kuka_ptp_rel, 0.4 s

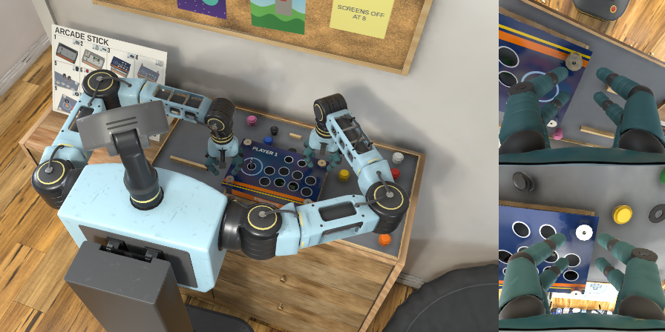R joints 84 67 -84 105 88 -91 126, 464 -320 117, 0 0 -100, 3 -100 0, 37, tips 19 -27 131, 19 26 131, -19 27 131, -19 -27 131. L joints 95 9 -95 100 -87 84 -163, 373 -55 116, 0 0 -100, -28 96 0, 34, tips 18 25 131, 19 -25 131, -19 -25 131, -19 25 131. Torso joints 807. Base. Camera -392 -354 1227, 57 17 -81, 26 -96 -1

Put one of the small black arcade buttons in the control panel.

R: PTP_REL {A1 1.28, A2 -11.61, A3 -1.97, A4 -10.25, A5 -0.76, A6 0.98, A7 -27.51}
R: GRIP(38.0)
L: PTP_REL {A1 3.69, A2 17.10, A3 0.70, A4 12.08, A5 2.99, A6 2.13, A7 21.62}
L: GRIP(34.0)
SET_torso({t1 -2.8})
